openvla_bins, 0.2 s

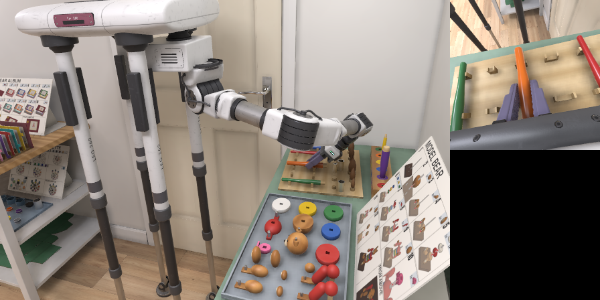R 310 50 1264, -62 60 51, 29 -42 86, 20. Base. Camera 615, -6 -91 -41

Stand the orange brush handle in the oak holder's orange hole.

134 114 123 123 135 115 1 128 128 128
